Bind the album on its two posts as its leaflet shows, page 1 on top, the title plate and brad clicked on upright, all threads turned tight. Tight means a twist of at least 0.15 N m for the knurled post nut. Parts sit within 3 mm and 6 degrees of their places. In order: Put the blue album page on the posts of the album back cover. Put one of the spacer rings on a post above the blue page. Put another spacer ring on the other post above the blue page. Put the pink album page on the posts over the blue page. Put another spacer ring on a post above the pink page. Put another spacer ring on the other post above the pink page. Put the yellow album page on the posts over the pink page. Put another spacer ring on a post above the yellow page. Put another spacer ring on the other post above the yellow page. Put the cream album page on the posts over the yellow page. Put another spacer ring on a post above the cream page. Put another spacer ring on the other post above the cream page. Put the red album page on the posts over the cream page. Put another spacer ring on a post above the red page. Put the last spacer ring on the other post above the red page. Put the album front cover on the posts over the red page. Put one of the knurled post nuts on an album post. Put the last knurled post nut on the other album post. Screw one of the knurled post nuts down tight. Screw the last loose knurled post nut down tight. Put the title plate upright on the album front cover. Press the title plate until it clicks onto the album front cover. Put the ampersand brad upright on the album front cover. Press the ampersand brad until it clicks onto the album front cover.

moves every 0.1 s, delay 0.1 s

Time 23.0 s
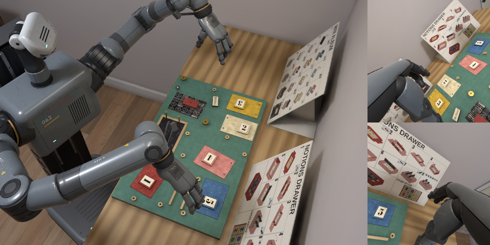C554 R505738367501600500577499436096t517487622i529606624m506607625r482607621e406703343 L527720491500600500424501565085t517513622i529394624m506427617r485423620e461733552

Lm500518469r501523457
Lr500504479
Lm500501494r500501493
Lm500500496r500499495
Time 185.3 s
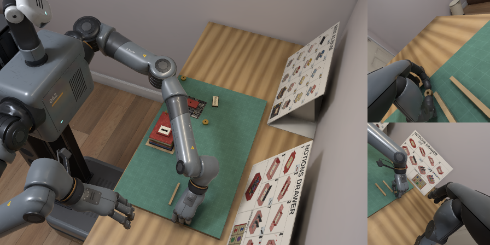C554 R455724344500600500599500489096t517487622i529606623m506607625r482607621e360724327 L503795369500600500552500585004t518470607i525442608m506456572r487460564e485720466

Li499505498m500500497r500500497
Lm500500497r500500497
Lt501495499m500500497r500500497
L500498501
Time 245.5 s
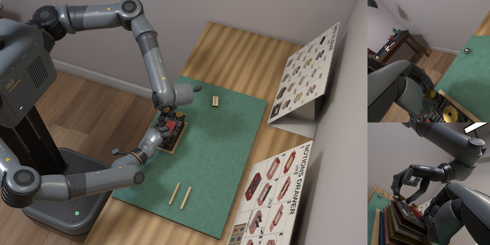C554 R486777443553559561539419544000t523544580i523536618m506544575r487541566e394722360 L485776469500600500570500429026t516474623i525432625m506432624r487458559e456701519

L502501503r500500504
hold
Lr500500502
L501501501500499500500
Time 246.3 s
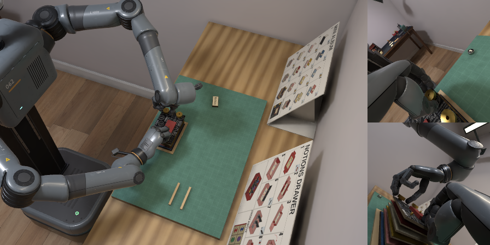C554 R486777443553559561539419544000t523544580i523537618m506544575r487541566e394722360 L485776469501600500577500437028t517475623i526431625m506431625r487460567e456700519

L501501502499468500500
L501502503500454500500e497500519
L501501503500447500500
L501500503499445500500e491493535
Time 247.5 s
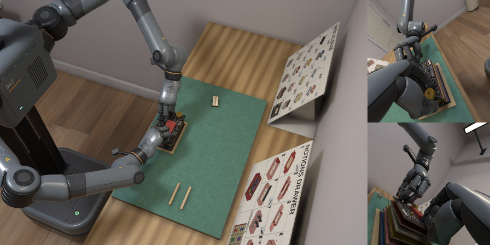C554 R486777443553559561539419544000t523544580i523536618m506544575r487541566e394722360 L485776470500600501514499599028t517475623i526431625m506431625r487460567e440690555

L500500500499475499500
L501500501499477500500
L500501501499477500500
L499501501499476500500
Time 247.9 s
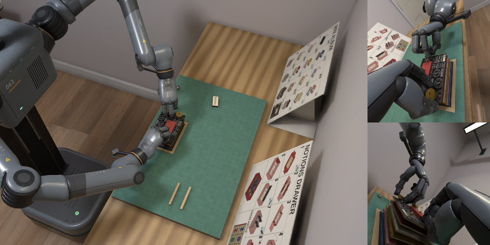C554 R486777443553559561539419544000t523544580i523536618m506544575r487541566e394722360 L485776470500600501471499596028t517475623i526431625m506431625r487460567e435685558

L499501500499475500500
L501501501500474500500
L502501501500472500500
L502501500499463500500
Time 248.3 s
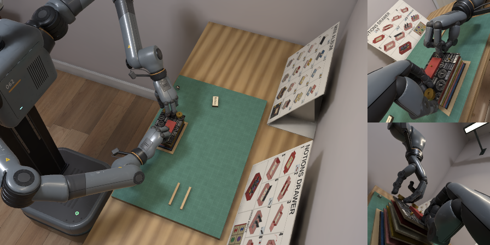C554 R486777443553559561539419544000t523544580i523536618m506544575r487541566e394722360 L484776469500600501438499578028t517475623i526431625m506431625r487460567e433688561

Ri501510505 L502501499499454499500
L502500499499448499500
L502500499499446500500e526507470
L502500500500446500500
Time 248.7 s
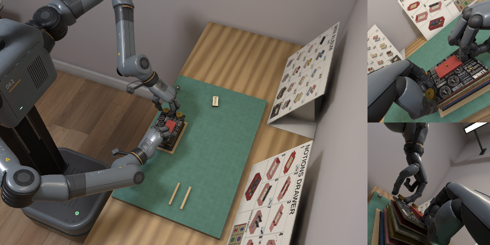C554 R486777443553559561539419544000t523544580i523536618m506544575r487541566e394722360 L484776469500600500403500524028t517475623i526431625m506431625r487460567e438693558

L502501500501446500500e528506455
L501501500501445500500
L501501500500446500500t500499500i500502500m500502500e519508457
L501501501500452501500t500496500i500505500m500505500
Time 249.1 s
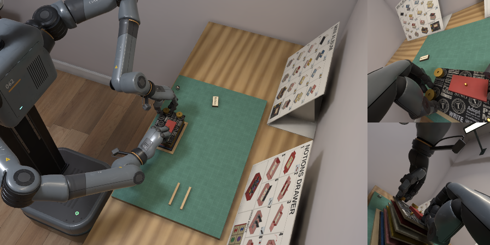C554 R486777443553559561539419544000t523544580i523536618m506544575r487541566e394722360 L485776469501600499411500454028t517475623i526431625m506431625r487460567e450696540

L501500501501459501500m500505500
L500501501501475501500t500496500i500504500
L500501501500491501500t500499499i500501499m500501499
Lt500494498i500504498m500503498r500500498
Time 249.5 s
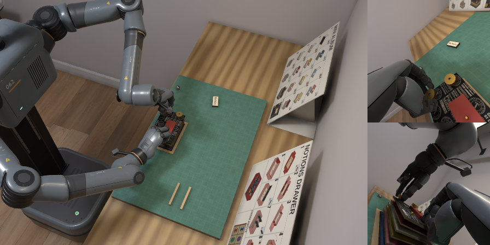C554 R486777443553559561539419544000t523544580i523537618m506544575r487541566e394722360 L485776469501600500462500408020t517471623i525434625m506435625r487460567e454700529

Lt501489497i500506498m500506497r500500497
Ri501509505 L501501501500501500500t501488497i499507499
L501501501500512500500i499508498m500506498r500500497
L502500501500528500500t501493499i500506499m500504499r500500497
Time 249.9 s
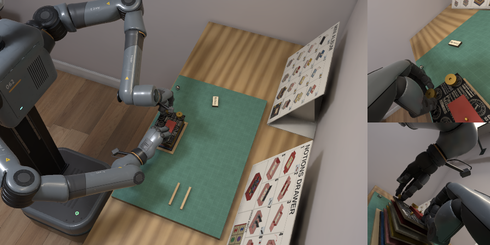C554 R486777443553559561539419544000t523544580i523537618m506544575r487541566e394722360 L485776469501600500463500407017t517469622i525435624m506437624r487459564e454700529

L502500501500541501500r500500497e491488526
L501501501500550501500t501492498r500500497
Ri501510505 L501501501500553500500t501490497i499506498
L501501502499554500500i499507498m500505498r500499497e476492544
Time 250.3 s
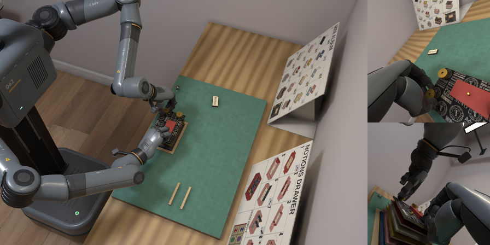C554 R486777443553559561539419545000t523544580i523536618m506544575r487541566e394722360 L485776469500600500424500435017t517470623i525435625m506437624r487459561e450696539

L501501502500554500500t502488497i499508498m500506498
Ri501511505 L501501502500554500500t502487496i499509498m500506498r500499498
L501501502500555501500r500499499
L500502502500554501500i499508498r500499499e480487519
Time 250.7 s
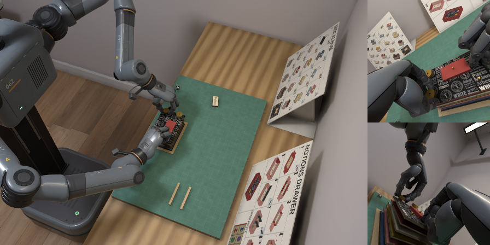C554 R486777443553559561539419545000t523544580i523537618m506544575r487541566e394722360 L484776469500600501402500521016t517469623i525436625m506438624r487458558e439693557

L501502502499544501500t501489497m500505498
L501501502499532501500t501491498
L501501501499526501500i499508498m500504499
L501501501500525501500t501492498i499507498
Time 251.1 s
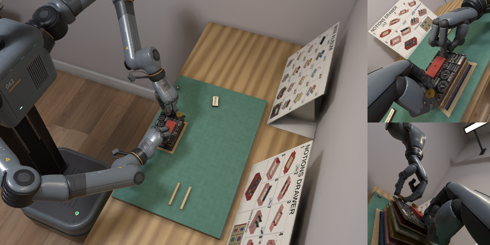C554 R486777443553559561539419544000t523544580i523537618m506544575r487541566e394722360 L484776469501600501437500578016t517469623i525435625m506438624r486457557e433689562

L502501502500524501500
Ri501510505 L502501502500523500500t501493498i500506498m500503499
L501501502501523500500t500496499i500504499m500501500e506505495
L501502502501524500500t500497499r500500501
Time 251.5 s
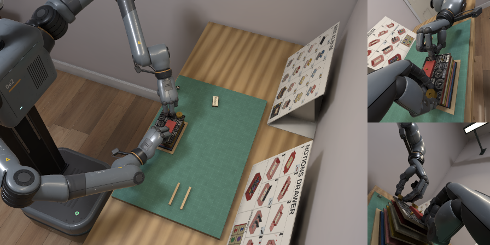C554 R486777443553559561539419544000t523544580i523537618m506544575r487541566e394722360 L485776469500600500469500595016t517470623i525435625m506438624r486457557e435684558

L501502502500525501500t500495499e508519498
Ri501509505 L501502503501533501500t500494499i500505499m500502499
L501502503501544501500t500493499i500506499m500503499
L501502501500552501500r500500499
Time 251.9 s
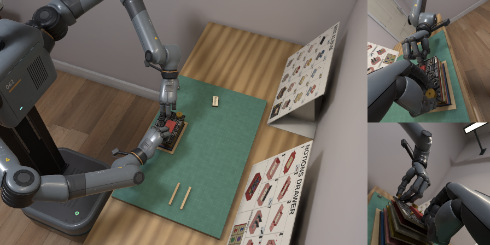C554 R486777443553559561539419544000t523544580i523537618m506544575r487541566e394722360 L485776469501600501510499599017t517470623i525435625m506437625r486457558e439691556

L501502501500554501500t501495499i500505499m500503499
L501502502501554501500t501497499i500504499m500501499
L501502502501555501500t501498499i500503499r500501502e521512456
L501502501501555500500m500499500r500501503
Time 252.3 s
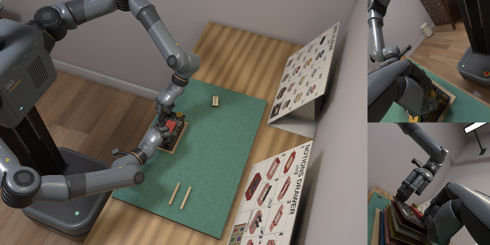C554 R486777443553559561539419544000t523544580i523537618m506544575r487541566e394722360 L485775469500600500578500562017t517470624i525436625m506438624r486457557e449700542

L502502501501555500500i500502499m500500501r500501504e512502458
L502502501501555500500t500492498i500504499m500502500r500500502
L502500500501554499500t500490498i500504499m500504499r500500499e505500472
L501500500501549499500t500496499i500502500m500502499r500500499
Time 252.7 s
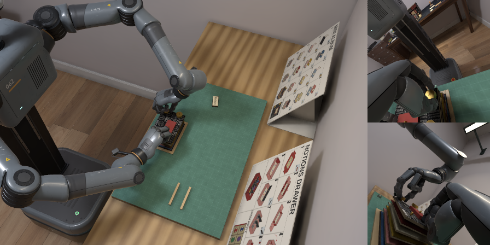C554 R486777443553559561539419544000t523544580i523537618m506544575r487541566e394722360 L485776469499600499599501483017t518471623i525437624m506437625r487459560e455702525

Ri501510505 L501501500501542499500t500501500i500499500m500499500e501497488
L501501500500527499500t500502500i500499500m500498500
L501500501500511499500t499503500i500498500m500497500
Lt499503500i500498500m500497500
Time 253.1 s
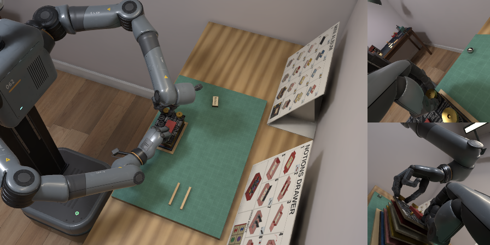C554 R486777443553559561539419544000t523544580i523537618m506544575r487541566e394722360 L485776469499600500574500432019t519472623i525436625m506437625r487459559e456702520

Lt499503500i500497500m500497500
Li500497500m500496500r500501502
Ri501511505 Li500497500r500501505
L502501502500489500500r500501505
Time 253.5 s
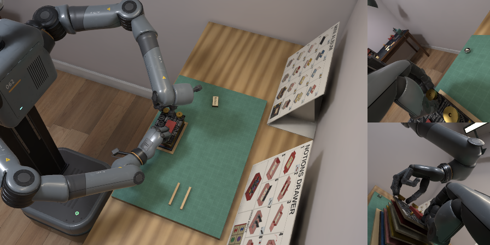C554 R486777443553559561539419544000t523544580i523537618m506544575r487541566e394722360 L485776469500600500570500429027t518475623i525432625m506432625r487459561e456702520

L502501502500474500500t499500500r500500504
L502501502500460500500r500500503e499501509
Ri501510505 L501501503500451500500
L501501503499447500500e495495526
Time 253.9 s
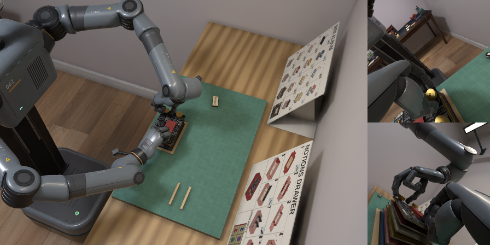C554 R486777443553559561539419544000t523544580i523537618m506544575r487541566e394722360 L485776469501600501595500467028t517476623i526431625m506431625r487460566e456702522

L501501503499446500500
Ri501509505 L502500503499445500500
L501501503499445500500e484489542
L501501502499446500500
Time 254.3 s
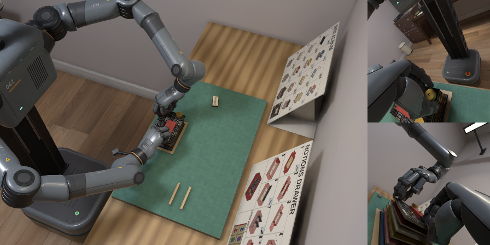C554 R486777443553559561539419544000t523544580i523537618m506544575r487541566e394722360 L485776469500600501588499548028t517476623i526431625m506431625r487460566e452701535

L501500502499446499500
L500500502499448499500e475481536
L500500502499450499500
L500500501499457499500
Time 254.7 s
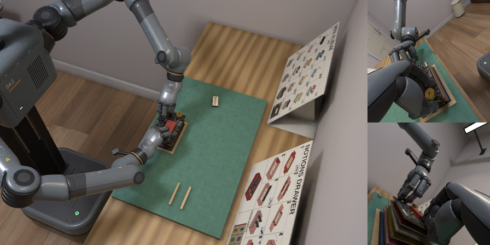C554 R486777443553559561539419544000t523544580i523536618m506544575r487541566e394722360 L485776470500600501526498596028t517476623i526431625m506431625r487460566e443694552

L500500500498466499500e486483511
L500501500499473500500
L500501501499475500500
L500501501499475500500e492501509
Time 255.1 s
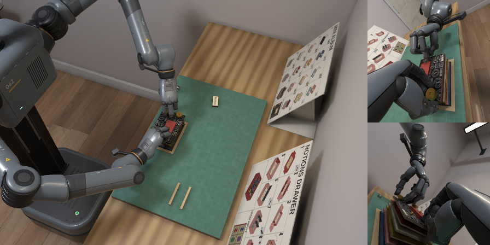C554 R486777443553559561539419544000t523544580i523537618m506544575r487541566e394722360 L485776470500600501476499597028t517476623i526431625m506431625r487460566e436686558

L499500501499474500500
L500501501500473500500
Ri501510505 L501501500499472499500
L501501500499469499500
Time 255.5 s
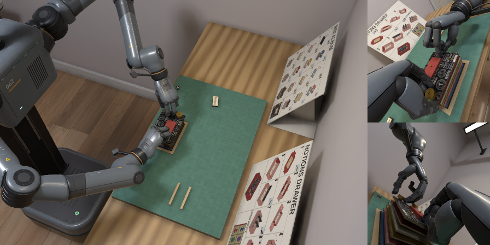C554 R486777443553559561539419544000t523544580i523537618m506544575r487541566e394722360 L484776470500600501440499580028t517476623i526431625m506431625r487460566e433688562

L501501500500460500500
L502501500499452500500
L503500499499448499500
L502500499500446499500e528507466
